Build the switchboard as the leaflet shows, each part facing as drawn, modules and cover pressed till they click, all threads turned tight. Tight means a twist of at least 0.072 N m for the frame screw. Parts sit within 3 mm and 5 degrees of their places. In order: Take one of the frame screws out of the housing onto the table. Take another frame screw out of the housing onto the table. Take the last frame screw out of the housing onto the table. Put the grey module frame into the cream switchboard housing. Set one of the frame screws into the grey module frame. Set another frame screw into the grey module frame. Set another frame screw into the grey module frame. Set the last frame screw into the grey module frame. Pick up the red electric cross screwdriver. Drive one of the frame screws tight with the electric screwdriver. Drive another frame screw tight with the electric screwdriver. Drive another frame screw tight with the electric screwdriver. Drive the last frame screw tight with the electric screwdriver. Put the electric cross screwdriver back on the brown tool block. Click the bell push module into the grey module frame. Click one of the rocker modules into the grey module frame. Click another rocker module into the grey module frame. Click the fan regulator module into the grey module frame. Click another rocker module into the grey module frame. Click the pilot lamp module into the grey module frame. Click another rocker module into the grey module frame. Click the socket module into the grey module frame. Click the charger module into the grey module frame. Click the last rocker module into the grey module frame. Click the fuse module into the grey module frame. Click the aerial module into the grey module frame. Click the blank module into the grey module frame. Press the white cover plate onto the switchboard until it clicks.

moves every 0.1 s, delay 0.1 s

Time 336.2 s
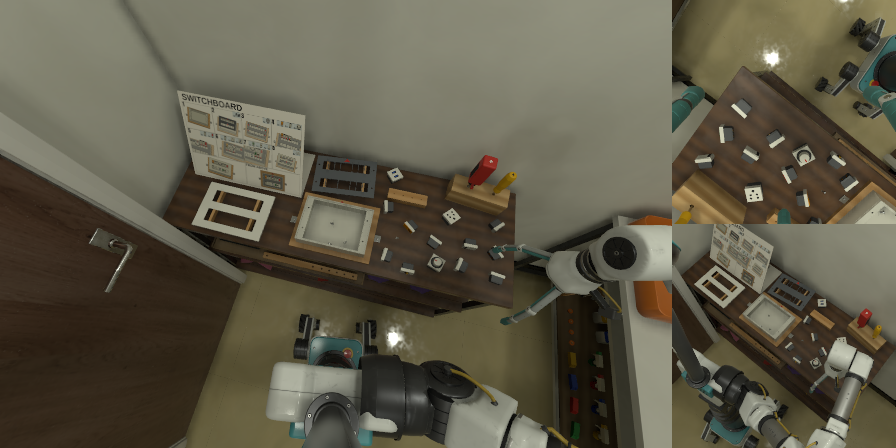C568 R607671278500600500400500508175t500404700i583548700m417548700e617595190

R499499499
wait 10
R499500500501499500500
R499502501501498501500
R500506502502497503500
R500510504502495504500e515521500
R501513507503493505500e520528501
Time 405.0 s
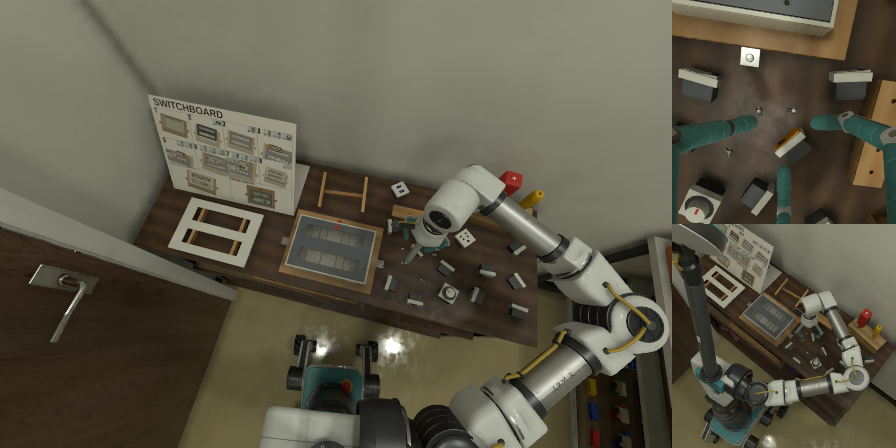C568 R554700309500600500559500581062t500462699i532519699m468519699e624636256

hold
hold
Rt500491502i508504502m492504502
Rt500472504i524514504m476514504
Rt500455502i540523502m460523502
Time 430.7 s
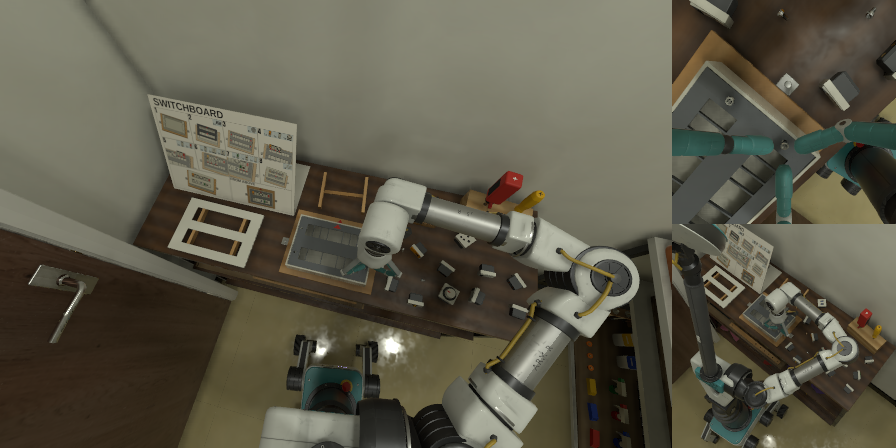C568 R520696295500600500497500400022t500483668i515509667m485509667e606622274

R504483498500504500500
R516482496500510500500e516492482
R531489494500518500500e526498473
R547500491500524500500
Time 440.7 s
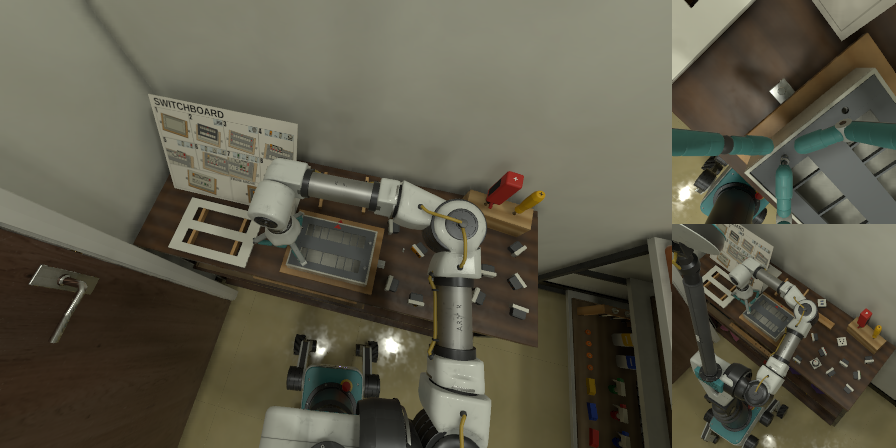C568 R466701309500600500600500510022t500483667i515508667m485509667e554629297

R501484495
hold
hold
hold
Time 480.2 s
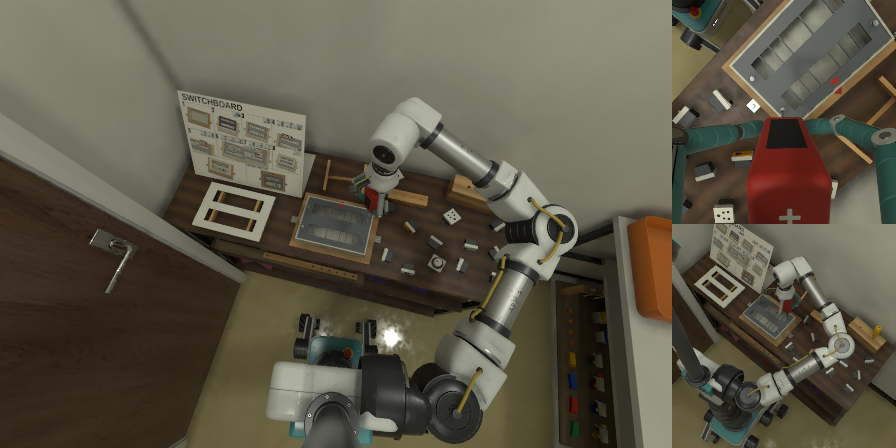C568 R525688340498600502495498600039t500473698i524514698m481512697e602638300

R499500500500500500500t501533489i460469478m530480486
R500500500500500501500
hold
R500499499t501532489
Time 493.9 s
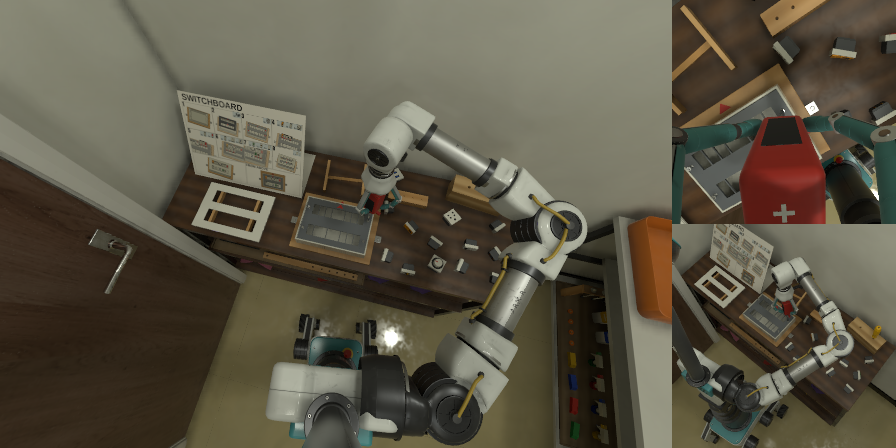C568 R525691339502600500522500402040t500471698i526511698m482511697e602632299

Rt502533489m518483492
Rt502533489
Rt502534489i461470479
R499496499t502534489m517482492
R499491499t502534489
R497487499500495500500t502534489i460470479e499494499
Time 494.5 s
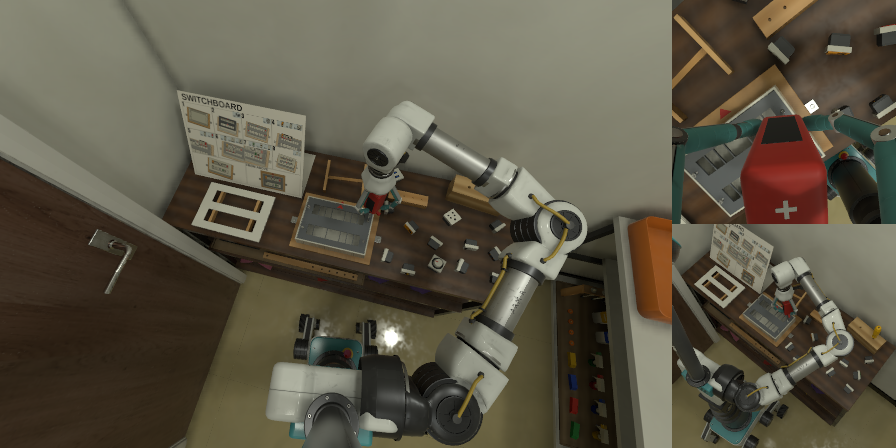C568 R525691339502600500518500402040t500471698i526510698m482511697e601632299

R491483501500482500500t502534489i459470478e494492502
R483481503500466501500t500534488i457480481m534480483
R474487504499451500500i460478482m536482482
R469494508499443500500
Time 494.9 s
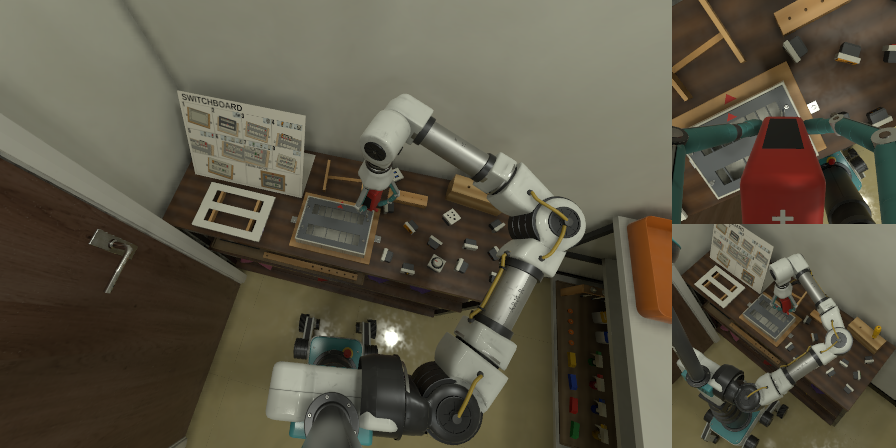C568 R521687340501600500541500409039t500472698i524514698m481510698e599630301

R465496509499438501500i461473481m536480482
R462496509500437501500
R460497509500436502500
R459497509500436502500
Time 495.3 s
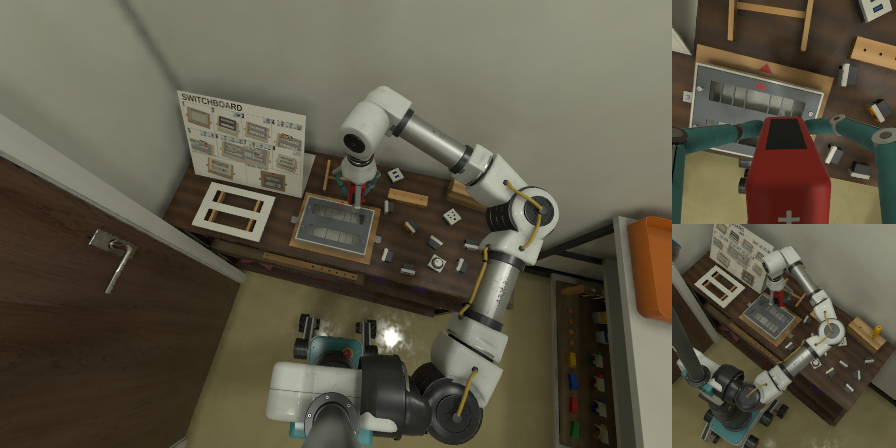C568 R510686343501600499591499458039t500472697i524514698m482511697e589631306

R459497509501436502500e468503514
R459498510501436502500e467503513
R459498510501436502500i461472481e466503512
R460499510501436502500e466505511
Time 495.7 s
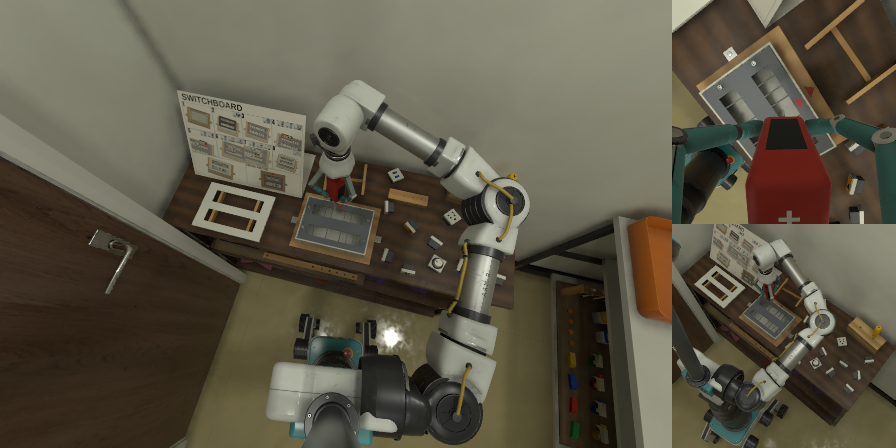C568 R496686347499600499595501531039t500472697i524514698m482511697e578632311

R461499509502436502500e466505510
R463500508502436502500e468505508
R465501508502437502500e471505506
R469503507502440502500
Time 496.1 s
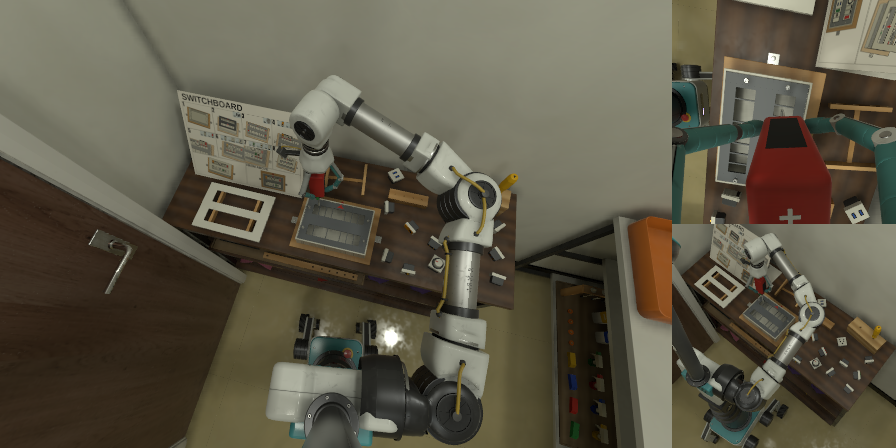C568 R484686350497600499548502588039t500472697i525513698m482512697e566634314

R475505506502447502500
R483505503502459502500t500532490i461471481
R491503501502476501500
R496500500
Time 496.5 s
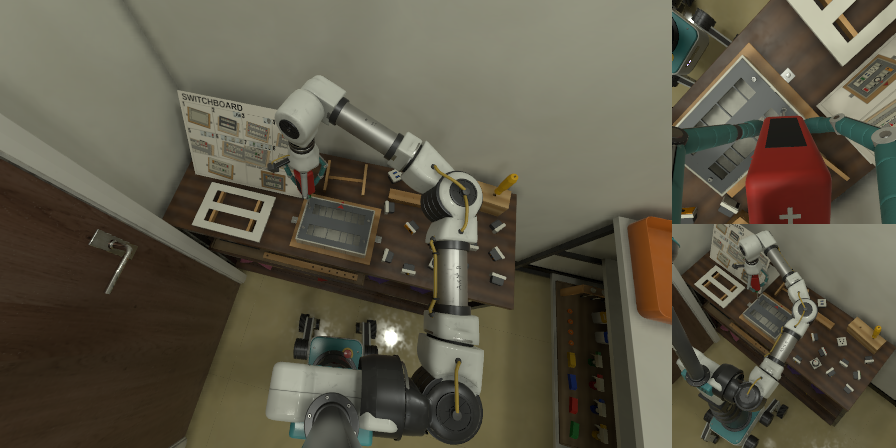C568 R476688352496600498496501600039t500472698i525513698m483512697e558635316

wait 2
Ri459473480m533479483
hold
R500498498
R501498497501500500500
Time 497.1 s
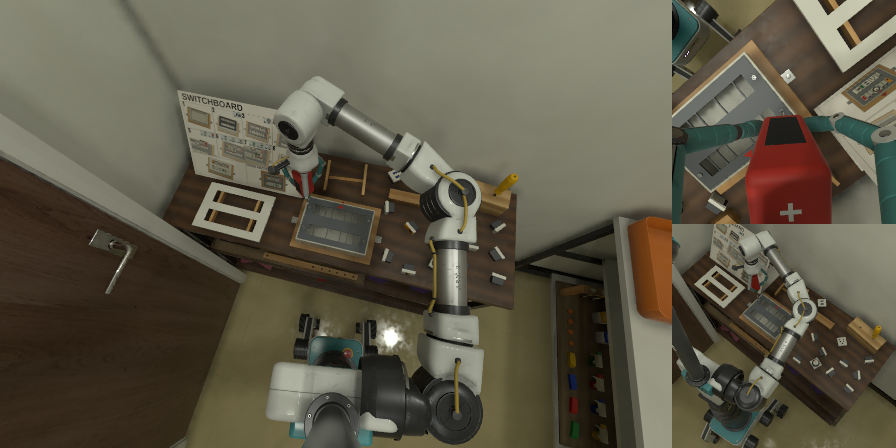C568 R476689352496600499487500599039t500472698i526512699m483512697e558636316

hold
R500499498
hold
R499500499
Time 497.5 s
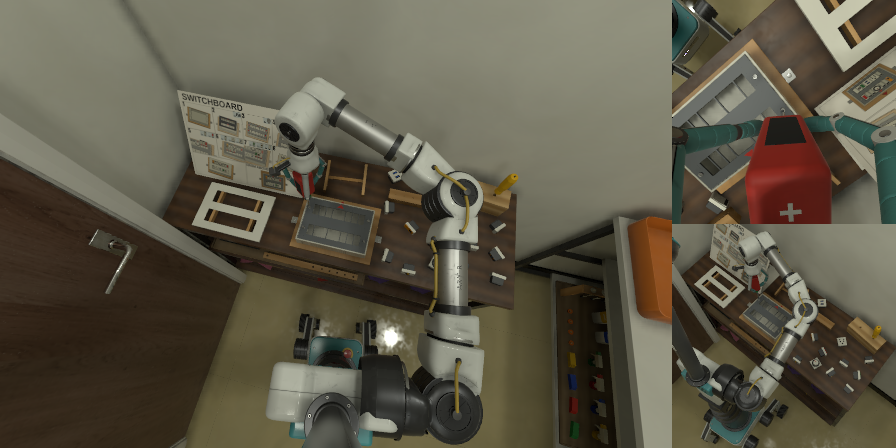C568 R476689352496600500487499599039t500472698i526512699m483512697e559636316

R499501499
R499501499
R499501499i459472480m532478484
hold
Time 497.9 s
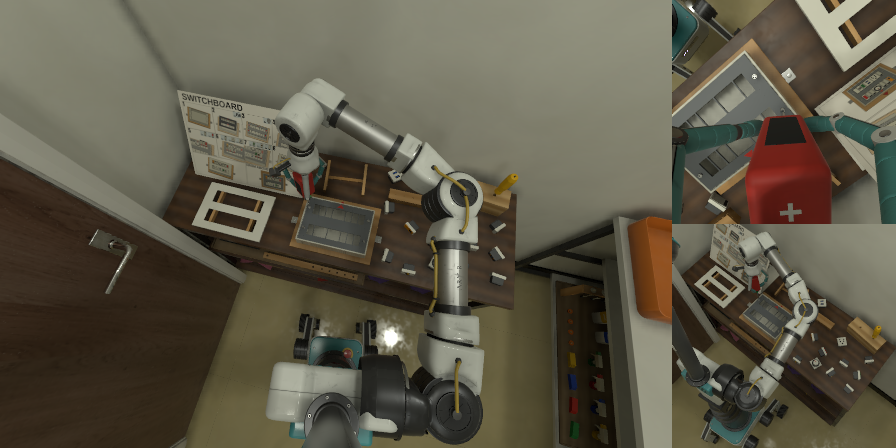C568 R476690352496600500487499599039t500472698i526512699m483512697e559636316

R499500499
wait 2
R499502499
R499504498
hold
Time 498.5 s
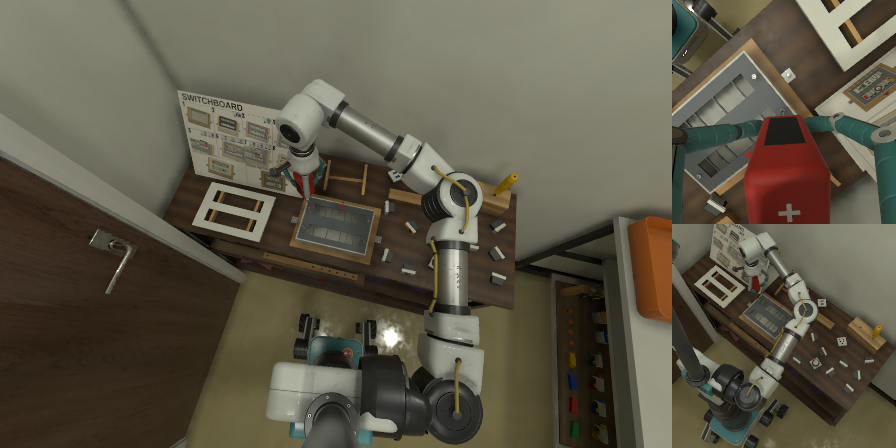C568 R476690352496600500487499599039t500472698i526512699m483511697e559636316

R499504499
hold
hold
hold
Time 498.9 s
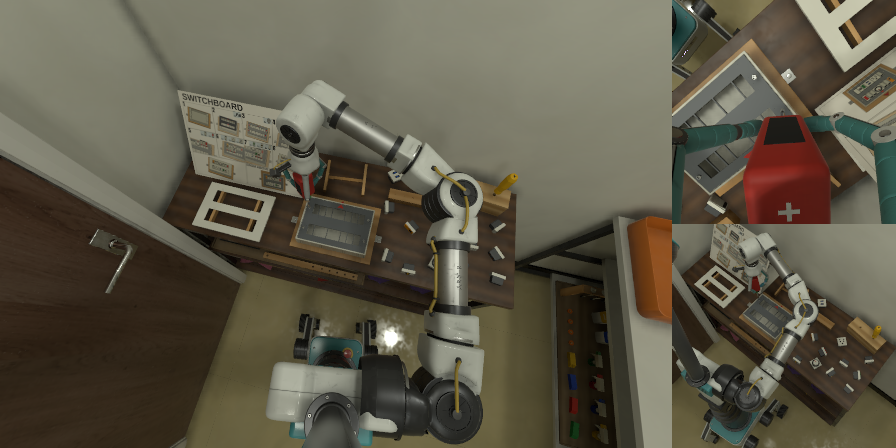C568 R476690352495600500487499599039t500472698i526512698m483511697e559637317

hold
hold
hold
hold
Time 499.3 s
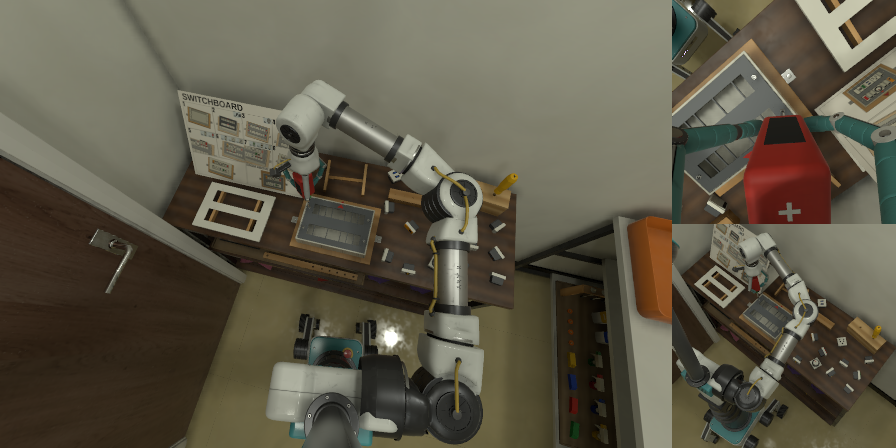C568 R476691352495600500487499599039t500472698i526512698m483511697e559637317

hold
Rm531478484
hold
hold
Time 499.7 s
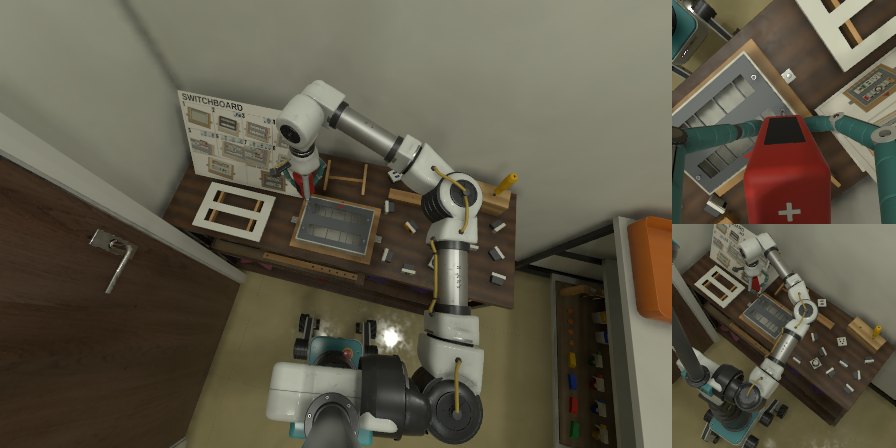C568 R476691352495600500487499599039t500472698i526512698m483511697e559637317

hold
hold
hold
R499503499t500533489i459472479m530478485
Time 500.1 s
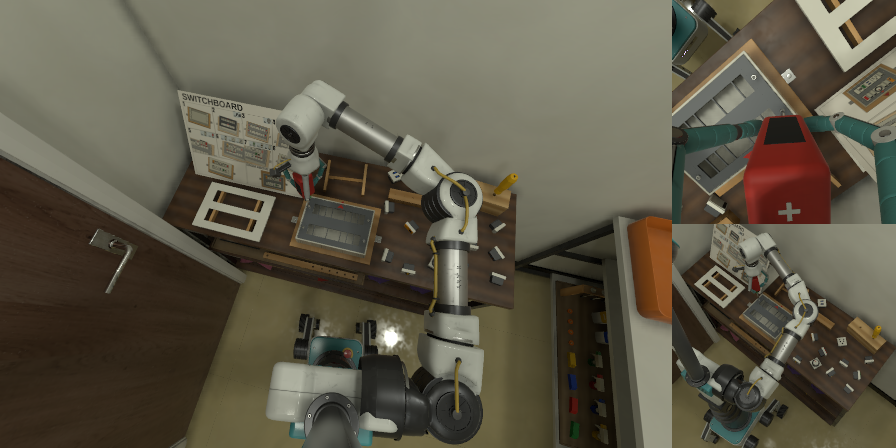C568 R476691352495600500487499599039t500472698i526512698m483511697e559637317

R499504499
hold
hold
hold
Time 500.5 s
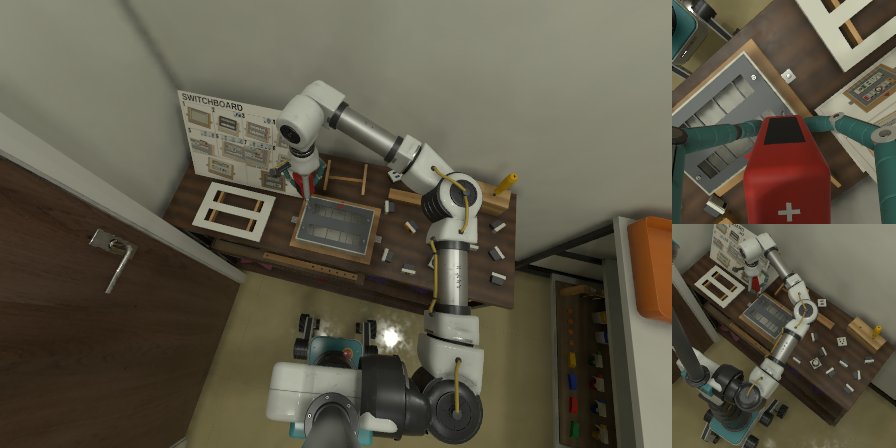C568 R476691352495600500487499599039t500472698i526512698m483511697e559637317

hold
hold
hold
hold
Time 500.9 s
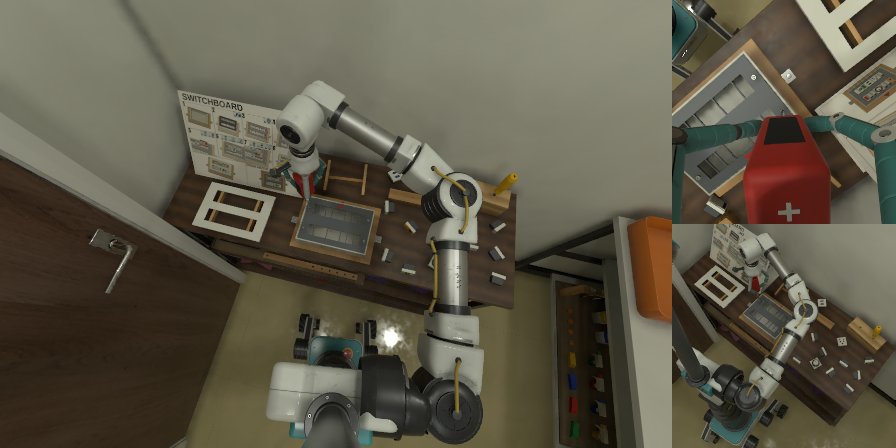C568 R476691352495600500487499599039t500472698i526512698m483511697e559637317

hold
hold
hold
hold
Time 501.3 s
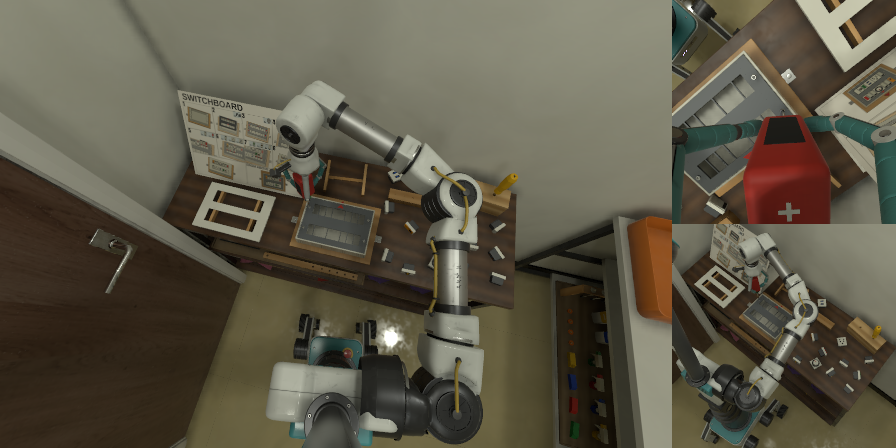C568 R476691352495600500487499599039t500472698i526512698m483511697e559637317

hold
hold
Rm529479486
hold
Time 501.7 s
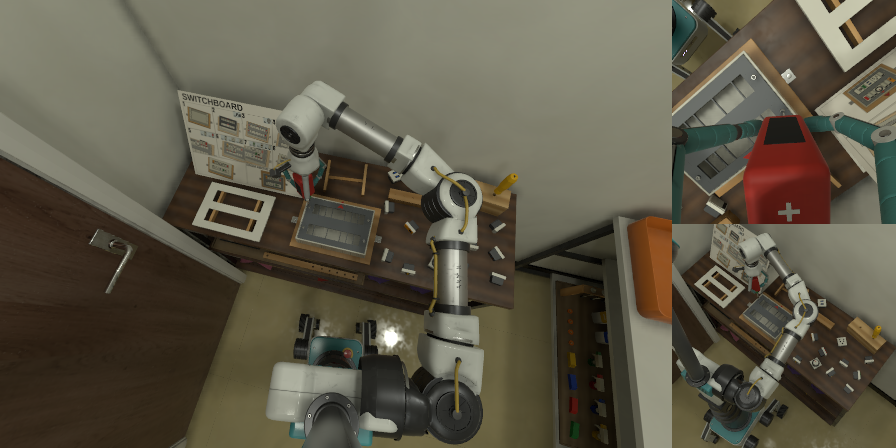C568 R476691352495600500487499599039t500472698i526512698m483511697e559637317

R499503499
hold
hold
hold
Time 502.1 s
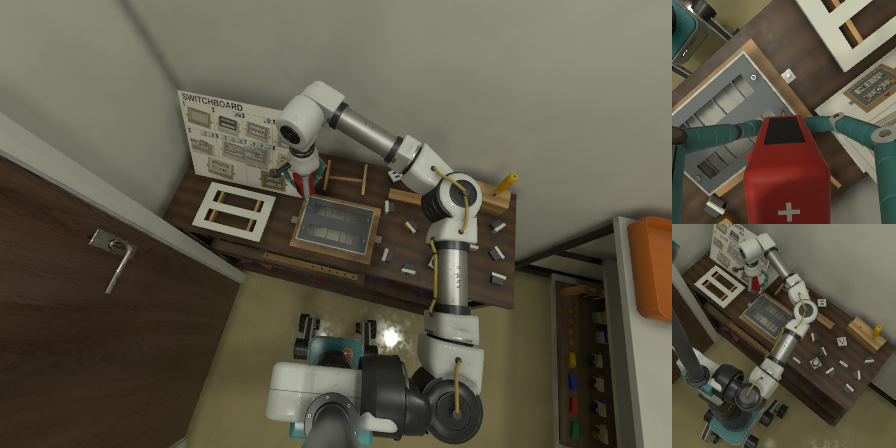C568 R476691352495600500487499599039t500472698i526512698m483511697e559637317

hold
hold
hold
hold
